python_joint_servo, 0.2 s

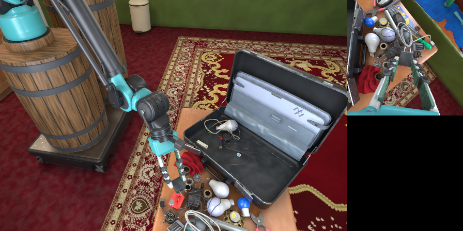R joints -62 73 145 -11 64 -157, 652 706 124, 36 31 -88, 66 -75 0, 35. Camera 1020 779 761, -71 -15 -69, -18 98 -2
arm.servo_j([-1.085, 1.266, 2.530, -0.189, 1.109, -2.735])
arm.gripper.move(0.035)

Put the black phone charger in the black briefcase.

arm.servo_j([-1.085, 1.263, 2.530, -0.190, 1.107, -2.734])
arm.gripper.move(0.030)
